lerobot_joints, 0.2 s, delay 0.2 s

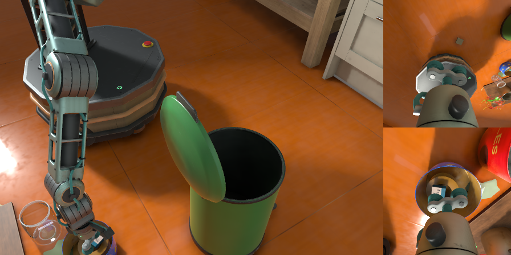R joints 61 47 -6 56 -26 -10 -39, 272 -658 95, 0 -2 -100, 6 -100 2, 40. L joints 140 13 50 125 42 -26 16, 407 98 565, 0 0 -100, 0 -100 0, 40. Torso joints 226. Camera 659 -1000 1010, -17 68 -72, 97 25 0
{"right_j1.pos": 60.9, "right_j2.pos": 47.0, "right_j3.pos": -5.5, "right_j4.pos": 56.2, "right_j5.pos": -25.9, "right_j6.pos": -10.1, "right_j7.pos": -39.2, "right_grip.pos": 100, "left_j1.pos": 139.7, "left_j2.pos": 12.9, "left_j3.pos": 49.6, "left_j4.pos": 125.3, "left_j5.pos": 42.2, "left_j6.pos": -26.1, "left_j7.pos": 15.9, "left_grip.pos": 100, "t1.pos": 226.3}

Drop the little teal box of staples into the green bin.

{"right_j1.pos": 59.4, "right_j2.pos": 46.8, "right_j3.pos": -4.8, "right_j4.pos": 55.5, "right_j5.pos": -26.1, "right_j6.pos": -9.6, "right_j7.pos": -38.9, "right_grip.pos": 100, "left_j1.pos": 139.6, "left_j2.pos": 12.8, "left_j3.pos": 49.6, "left_j4.pos": 125.2, "left_j5.pos": 42.2, "left_j6.pos": -26.1, "left_j7.pos": 15.9, "left_grip.pos": 100, "t1.pos": 226.4}
